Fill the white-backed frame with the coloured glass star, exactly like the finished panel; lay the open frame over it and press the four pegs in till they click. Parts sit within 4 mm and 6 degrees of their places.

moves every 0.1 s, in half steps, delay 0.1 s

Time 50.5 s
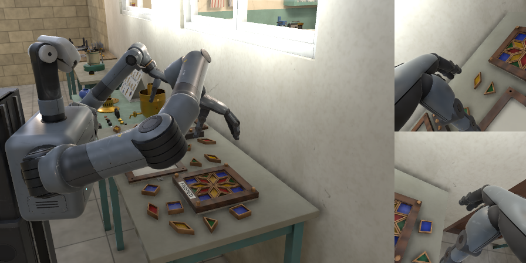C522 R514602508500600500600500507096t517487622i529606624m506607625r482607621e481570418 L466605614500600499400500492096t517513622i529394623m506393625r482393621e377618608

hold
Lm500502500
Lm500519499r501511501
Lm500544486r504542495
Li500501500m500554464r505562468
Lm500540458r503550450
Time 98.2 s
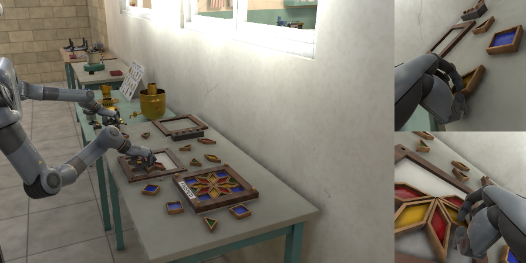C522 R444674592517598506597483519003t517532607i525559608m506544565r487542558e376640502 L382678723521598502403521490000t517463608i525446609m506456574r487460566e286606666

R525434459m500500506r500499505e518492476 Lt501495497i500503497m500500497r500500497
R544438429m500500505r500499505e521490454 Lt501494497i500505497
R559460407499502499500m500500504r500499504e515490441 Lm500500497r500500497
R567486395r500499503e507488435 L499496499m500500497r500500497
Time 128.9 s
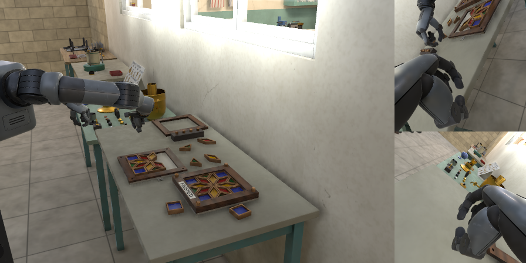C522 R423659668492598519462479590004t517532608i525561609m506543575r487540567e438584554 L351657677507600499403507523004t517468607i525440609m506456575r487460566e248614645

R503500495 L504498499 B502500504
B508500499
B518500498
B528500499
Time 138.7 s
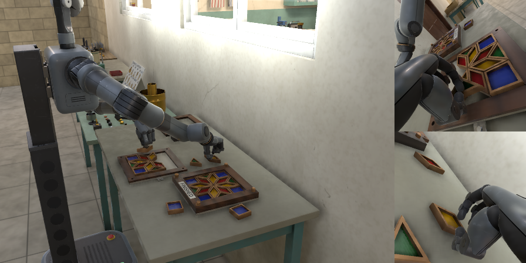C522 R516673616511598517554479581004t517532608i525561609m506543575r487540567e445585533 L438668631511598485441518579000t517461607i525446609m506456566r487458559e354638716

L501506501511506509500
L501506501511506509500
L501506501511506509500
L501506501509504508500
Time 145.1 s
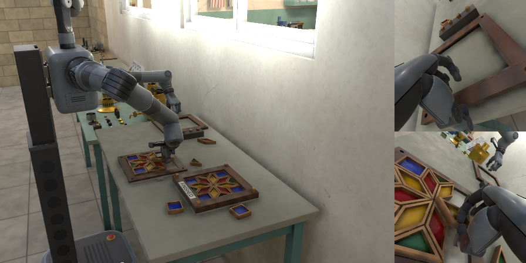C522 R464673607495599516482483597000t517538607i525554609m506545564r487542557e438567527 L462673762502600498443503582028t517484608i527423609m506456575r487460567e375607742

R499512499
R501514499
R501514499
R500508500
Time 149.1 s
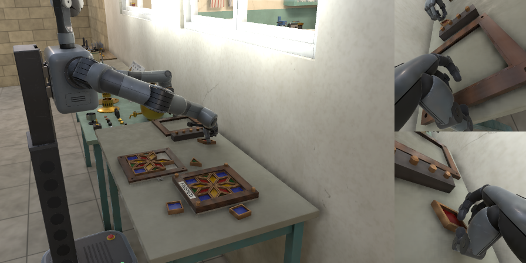C522 R514676666504598520518479596004t517532608i525560609m506544575r487540566e464592569 L462673762502600498443503582028t517484608i527423609m506456575r487460567e375607742

R500514500t501505500i500496500
R500508500i499496500
Rt500504500i500501500
R500504497500500500500
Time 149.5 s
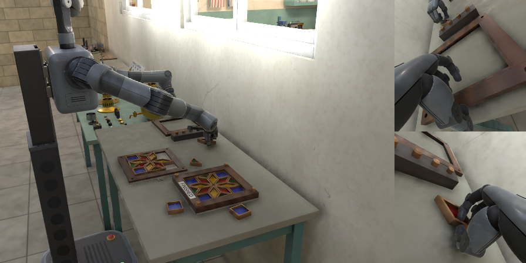C522 R514679667504598521518479596000t518536608i525558609m506544575r487540566e464595570 L462673762502600498443503582028t517484608i527423609m506456575r487460567e375607742

Rt500503500
Rt500503500i500501501
Rt500504500
Rt500500499i500499500
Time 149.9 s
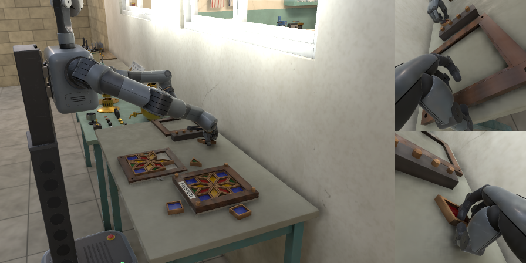C522 R514679666504598521518479596000t517540608i525559608m506544575r487540566e464595570 L462673762502600498443503582028t517484608i527423609m506456575r487460567e375607742

Rt501502498i500497499m500500497r500500498
R500498500t501504497i500495498r500500497
R497478497m500500497r500500497
R492450494499496499500t501505498i500495498m500500497r500500497
R472432474497482500500t501504498i500496498m500500497r500500497e501456459
R449430455496468498500t500502499i500498499m500500497r500500497e492458443
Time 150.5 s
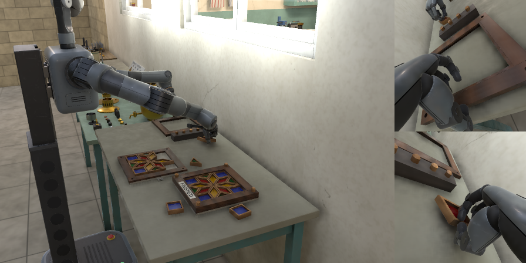C522 R512673665504598520515479597000t517541607i525557608m506544570r487540562e464589565 L462673762502600498443503582028t517484608i527423609m506456575r487460567e375607742

R430452439496456498500m500500497r500500497e482474438
R419480430494450500500m500500497r500501498
R415496426494446500500t501503499i500497499m500500497r500501498
R415500426494446500500t501504498i500496498m500500497
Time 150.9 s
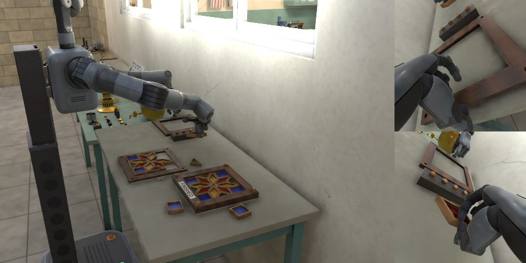C522 R497664652500599517484483597000t517540607i525558608m506544567r487541559e459585552 L462673762502600498443503582028t517484608i527423609m506456575r487460567e375607742

R414500427496446501500r500501498
R414500427496446504500t501505497i500495497e481484466
R412500425496446504500m500501499r500501499e483482472
R415502426497446503500e482478471
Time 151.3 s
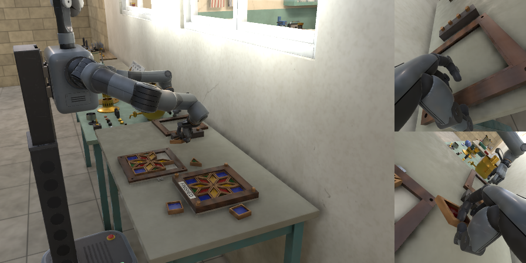C522 R479664636495599513447486584000t517541607i525557608m506544564r487542557e455581543 L462673762502600498443503582028t517484608i527423609m506456575r487460567e375607742

R423504432498450504500
R431510441498456504500
R449520457500468503500
R468526473500478503500
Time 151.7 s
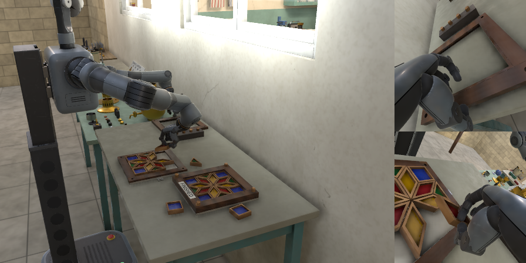C522 R465665623490599509425486564000t517541607i525557608m506545563r486542557e452579539 L462673762502600498443503582028t517484608i527423609m506456575r487460567e375607742

R484518485t501504498i500496498
Rt501502499i500498499
Rm500499501r500500501
R499500501m500499502r500500502
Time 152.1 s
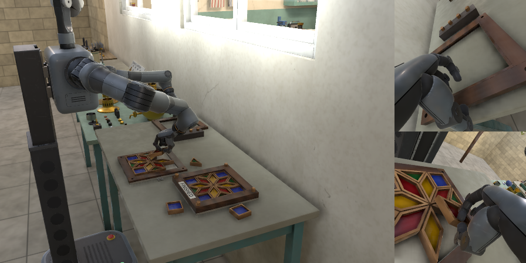C522 R461669619488599508419486557000t517540607i525557608m506545563r486542557e451580539 L462673762502600498443503582028t517484608i527423609m506456575r487460567e375607742

Rm500499503r500499502
hold
R504506502501498501500
R511518506504498507500
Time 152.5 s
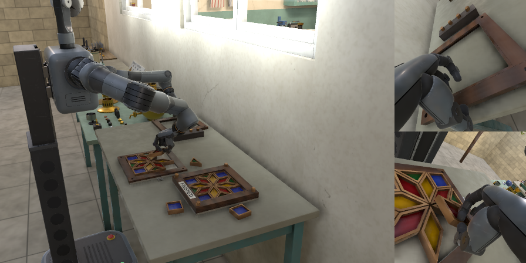C522 R460669620488599508419486557000t517540607i525557608m506544566r487542559e451581539 L462673762502600498443503582028t517484608i527423609m506456575r487460567e375607742

R511522506504498507500
R506518500
R499512496
R492510491
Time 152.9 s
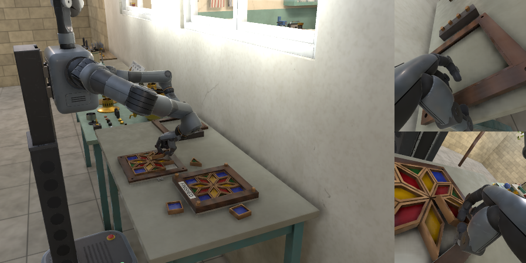C522 R462673620484598510419481555000t517540607i525557608m506544567r487542559e453585542 L462673762502600498443503582028t517484608i527423609m506456575r487460567e375607742

R491508492
R496510496
R500514500
R501516501501500501500
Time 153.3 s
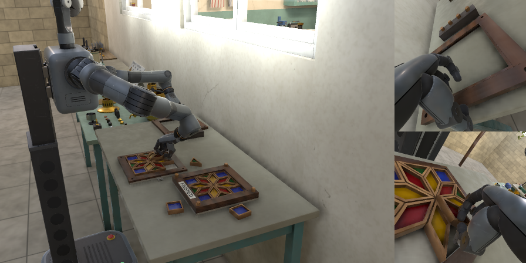C522 R461675619485598510419482555000t517540607i525557608m506544567r487542559e452586541 L462673762502600498443503582028t517484608i527423609m506456575r487460567e375607742

R501512501
hold
hold
Rt500501499r500500501
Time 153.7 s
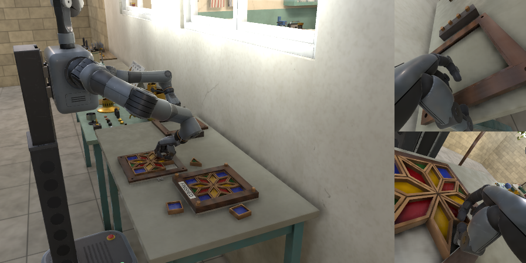C522 R461677619484598510419481555000t517540607i525557608m506544567r487542559e452587542 L462673762502600498443503582028t517484608i527423609m506456575r487460567e375607742

R500502500t500501500i500499500r500500501
Rt500499500i500501500r500500499
R499500499i500502500r500500499
R499498499t500498500i500503500
R500494500t500497500i500503500
R500490500t500496500m500500501r500500501
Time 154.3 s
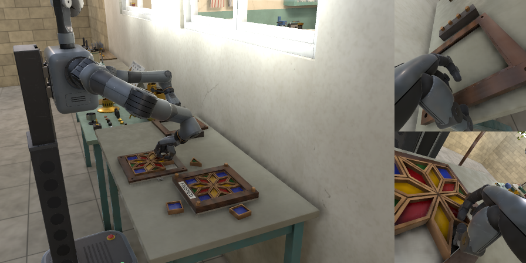C522 R461677619484598510419481555000t517539607i525560608m506544567r487542559e452587542 L462673762502600498443503582028t517484608i527423609m506456575r487460567e375607742

R503484500t500495500m500500504r500499504
R511472498499492499500t500496500i500499500m500500506r500499505
R526462496499482499500i500499501m500500506r500499505e515484514
R547468496499466499500r500500504e526494533
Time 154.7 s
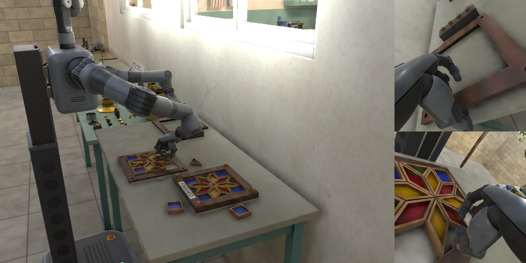C522 R463672619484598509417482552002t517534607i525561608m506544571r487540563e452585541 L462673762502600498443503582028t517484608i527423609m506456575r487460567e375607742

R566484492499454499500t500499500m500500502
R574496490500448500500r500500502
R577500490500448500500m500500501
R576500492499446501500
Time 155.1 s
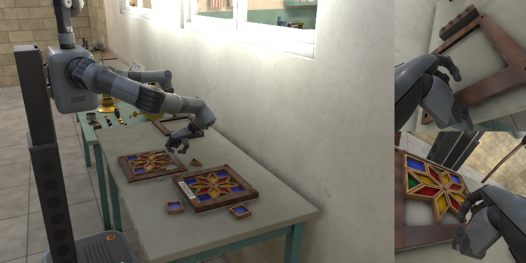C522 R477669617482598504404482522003t517533607i525560609m506544574r487540566e459587551 L462673762502600498443503582028t517484608i527423609m506456575r487460567e375607742

R573500491499446501500
R570504491499450501500
R561508491499456501500
R546518494499466501500
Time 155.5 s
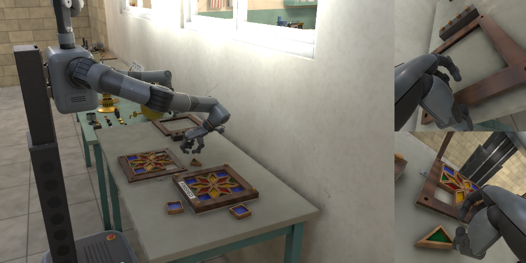C522 R492669615480598497403480486003t517533607i525560609m506544575r487540567e465592569 L462673762502600498443503582028t517484608i527423609m506456575r487460567e375607742

R531524496499476501500
R516518497
R504508499499496499500
hold
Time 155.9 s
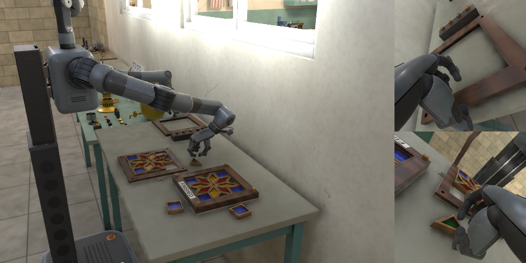C522 R498673614480598494406479472003t517532607i525560609m506544575r487540567e466595581 L462673762502600498443503582028t517484608i527423609m506456575r487460567e375607742

hold
R499514499
R500528500501500499500
R500532500
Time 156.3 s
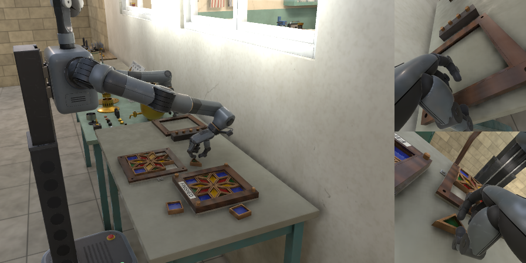C522 R498676614481598494406480472003t517532607i525560609m506544575r487540567e465596582 L462673762502600498443503582028t517484608i527423609m506456575r487460567e375607742

R499526501t500502501i500497500
R499516499t500505501i499495500
R500506500i499495500e501496507
R500506500t500504500i499495500
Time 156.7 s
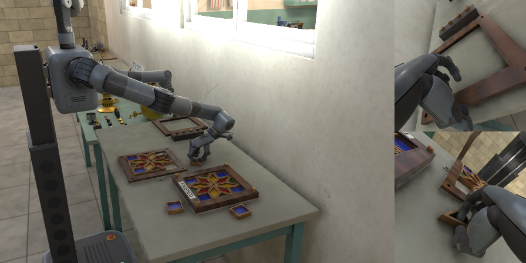C522 R497679614480598494406479471000t517535608i525558609m506544575r487540567e465598584 L462673762502600498443503582028t517484608i527423609m506456575r487460567e375607742

Rt500504500i500499500
hold
Rt500499499i500499499
Rt501501498i500496498m500500499r500500499
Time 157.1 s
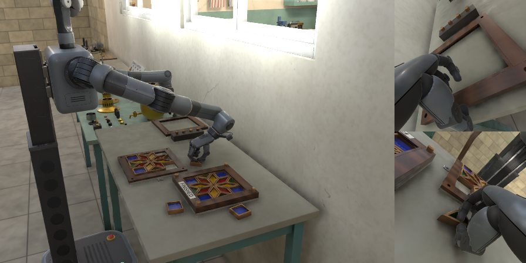C522 R497679614481598494406480471000t517539608i525557609m506544575r487540567e465597585 L462673762502600498443503582028t517484608i527423609m506456575r487460567e375607742

Rt501504497i500494497m500500497r500500497
Rt501505497i499493497
R500500500m500500497r500500497
R496476501m500500497r500500497
R484448503499502499500m500500497r500500497
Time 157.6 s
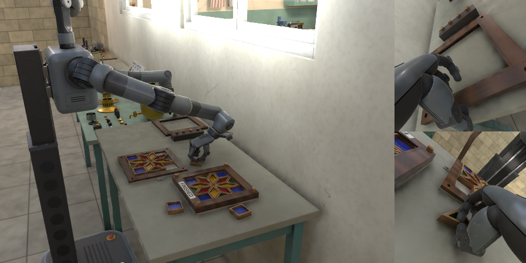C522 R497679614481598494406480471000t517538607i525555609m506544571r487540563e465597585 L462673762502600498443503582028t517484608i527423609m506456575r487460567e375607742

R449434508500508497500m500500497r500500497e509444423
R410440513501514499500t501506497m500500497r500500497e500440409
R389464516500516500500e489462419
R390490518500516500500m500500497r500501498e484484437
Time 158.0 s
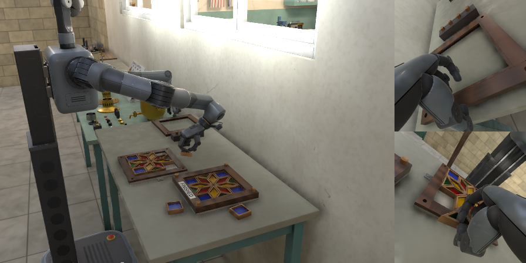C522 R481666617483598495404482479000t517538607i525555609m506544567r487540559e465586566 L462673762502600498443503582028t517484608i527423609m506456575r487460567e376607742

R414510515501514501500e487498461
R444518512501510501500
R471514507m500501498r500501499
R490506501501502501500
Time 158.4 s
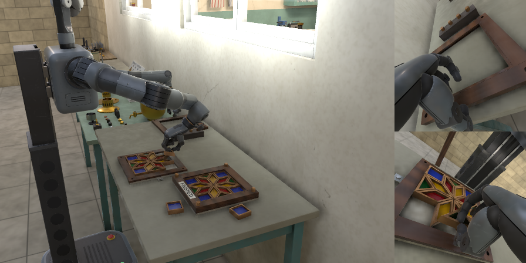C522 R468668619482598497403482486000t517538607i525555609m506544565r487541558e463586560 L462673762502600498443503582028t517484608i527423609m506456575r487460567e375607742

hold
hold
R503512500499498501500
R506522500497494503500
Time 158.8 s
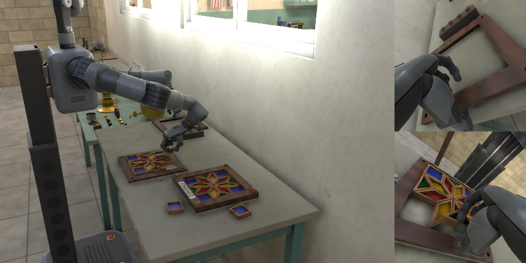C522 R468669619482598497403481486000t517538607i525555609m506545563r487542557e463587561 L462673762502600498443503582028t517484608i527423609m506456575r487460567e375607742

R504522502
R500516500
R496510498
R493508498
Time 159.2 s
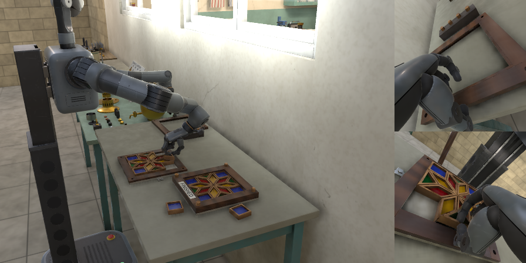C522 R468673619481598495403480484000t517538607i525555609m506545563r487542557e463589563 L462673762502600498443503582028t517484608i527423609m506456575r487460567e375607742

R496508498
R499512499
R501514501
R501514501
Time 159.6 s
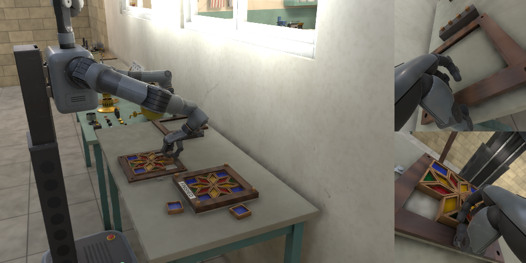C522 R467676619481598495403480484000t517538607i525555609m506545563r487542557e463591563 L462673762502600498443503582028t517484608i527423609m506456575r487460567e375607742

R500508500
hold
hold
Re497506497
Re488528492
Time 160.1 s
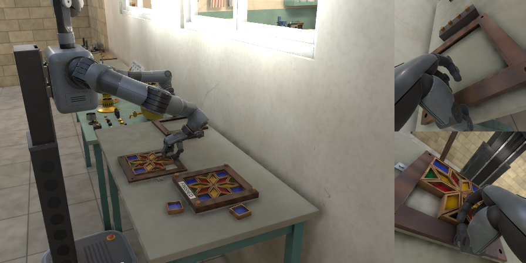C522 R468677619481598496403481484000t517538607i525555609m506545563r487542557e463592563 L462673762502600498443503582028t517484608i527423609m506456575r487460567e375607742

Re479544489
R500502500e477548489
Re474550491
Re471552494
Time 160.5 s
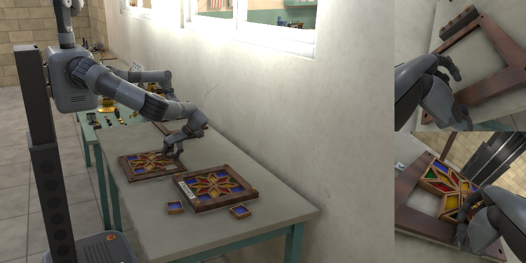C522 R468677619481598496403480484000t517539607i525555609m506545563r487542557e458601561 L462673762502600498443503582028t517484608i527423609m506456575r487460567e375607742

Re470550497
Rt501503499i500497498e476540500
Rt500501500i500499500
Rt500499500i500501500e503496500
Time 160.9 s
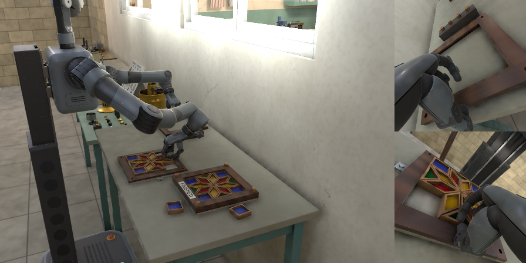C522 R468677619481598496403480484000t517539607i525555609m506545563r487542557e453609560 L462673762502600498443503582028t517484608i527423609m506456575r487460567e375607742

Rt500498500i500502500
R500500500t500497500i500502499e507488499
R500498500t500496501i500503500
R501494499t500495501i500504500
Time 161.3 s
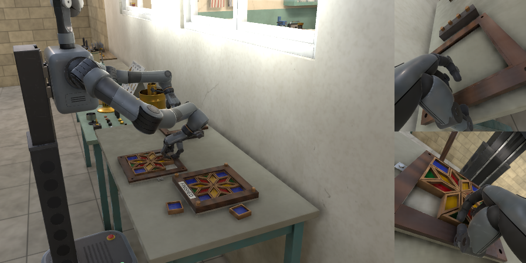C522 R468677619481598495403481484000t517537606i525557609m506545563r487542557e455607560 L462673762502600498443503582028t517484608i527423609m506456575r487460567e375607742

R500488500m500500501r500500501
R500474497500502500500m500499504r500499503
R500456494500504500500m500499507r500499505
R503442473499512499500m500499507r500498506
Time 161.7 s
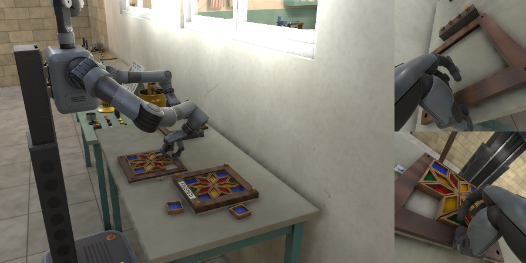C522 R468674619481598495403480484003t517533607i525561609m506545565r487542558e455606559 L462673762502600498443503582028t517484608i527423609m506456575r487460567e375607742

R505436439499528496500m500500506r500499505
R510450408499542496500m500500504r500500504
R511474392499550496500t501500500m500500503
R511494386499554496500r500500502e446422409
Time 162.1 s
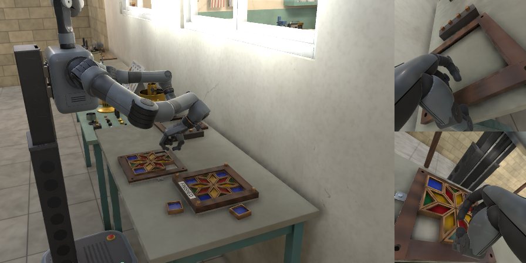C522 R469662608483599498401483503003t517532607i525561609m506544573r487540565e451596545 L462673762502600498443503582028t517484608i527423609m506456575r487460567e375607742

R512500385500554494500e445416423
R512500387502554496500
R511500386501554499500
R511502386501554499500
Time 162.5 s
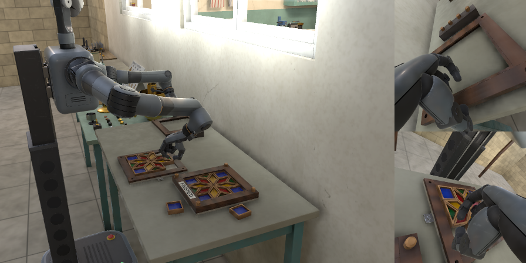C522 R472661583488599504410487542003t517532607i525561609m506544575r487540567e439579527 L462673762502600498443503582028t517484608i527423609m506456575r487460567e375607742

R512502385501554499500
R512502385503554500500
R512500387503554500500
R512500387503554500500
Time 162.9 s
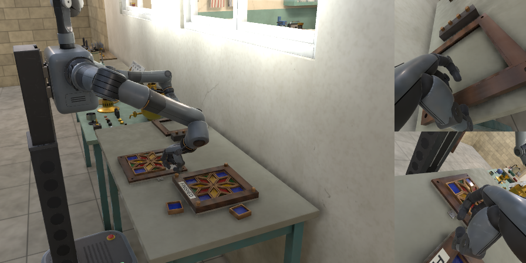C522 R475661559492599510434487574003t517532607i525561609m506544575r487540567e431564522 L462673762502600498443503582028t517484608i527423609m506456575r487460567e375607742

R511502386506554500500
R511504389507554502500
R512506393505552503500e480534483
R510516403504546504500e473556479
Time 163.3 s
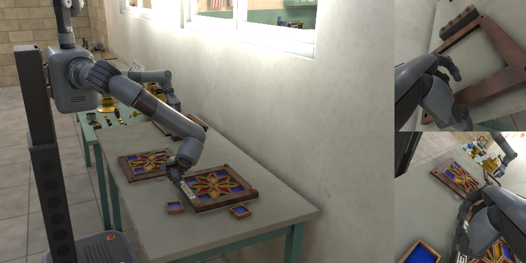C522 R478661535497599516468484593003t517532607i525561609m506544575r487540567e429561521 L462673762502600498443503582028t517484608i527423609m506456575r487460567e375607742

R506532422504536504500e474574480
R504544448504524502500e477578489
R503550473500512500500e486570496
R502542490500506500500e493554501
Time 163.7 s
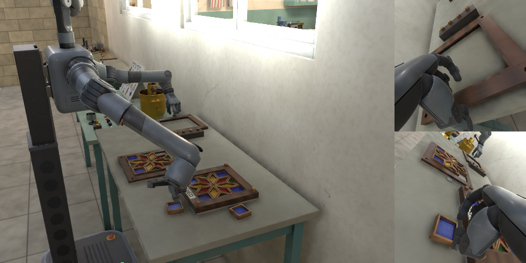C522 R480668517499598521497479598003t517532607i525561609m506544575r487540567e423579518 L462673761502600498443503582028t517484608i527423609m506456575r487460567e375607742

R503520500
hold
hold
hold
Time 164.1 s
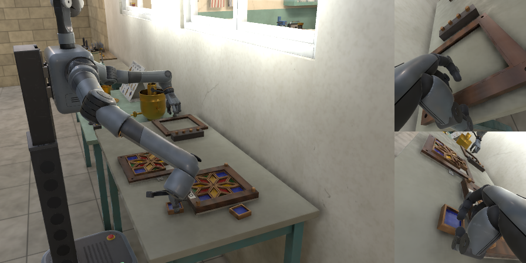C522 R480672516500598521498479598003t517532607i525561609m506544575r487540567e422582518 L462673762502600498443503582028t517484608i527423609m506456575r487460567e375607742

R500516500497498500500
R501528499e497530505
R501530499499498499500e497536505
R500524500t500502500i500498500
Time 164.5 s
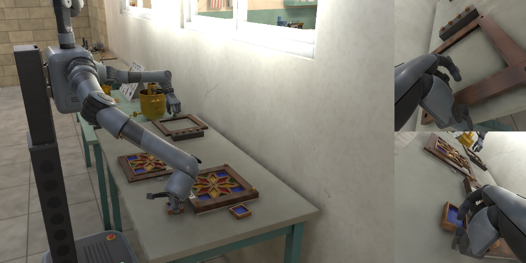C522 R480676516500598520497480598003t517532607i525561609m506544575r487540567e422587519 L462673762502600498443503582028t517484608i527423609m506456575r487460567e375607742

R500514500t500505500i500495500
R501506501
R500502500i500495500
Rt500503500i500496500
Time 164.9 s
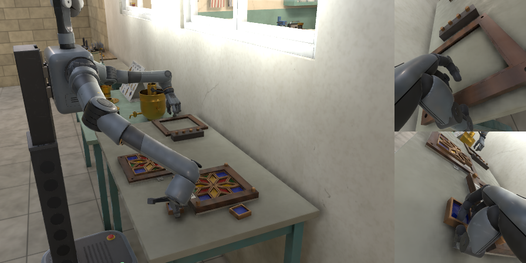C522 R481679516500598520497480598000t517537607i525556608m506544575r487540567e422589519 L462673762502600498443503582028t517484608i527423609m506456575r487460567e375607742

Rt500498500i500496500
Rt500500499i500499500
Rt501503498i500498499m500500498r500500498
Rt501507497i500496497m500500497r500500497
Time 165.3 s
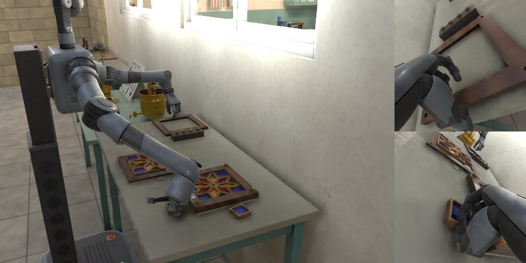C522 R481679517500598519497481598000t517536607i525554608m506544575r487540567e422589519 L462673762502600498443503582028t517484608i527423609m506456575r487460567e375607742

Rm500500497r500500497
R499498499i500495498m500500497r500500497
R500472500m500500497r500500497e486482491
R500442503m500500497r500500497e473466481
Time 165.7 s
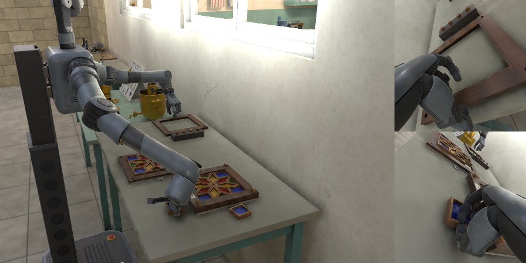C522 R481677516500598519497481598000t517537607i525554608m506544570r487540562e421588518 L462673762502600498443503582028t517484608i527423609m506456575r487460567e375607742

R500414518499492499500t501506498m500500497r500500497e460452476
R502400544497482497500e459446478
R505422581497470497500i500495497m500500497r500501497e475452487
R508456611496458496500e508464500
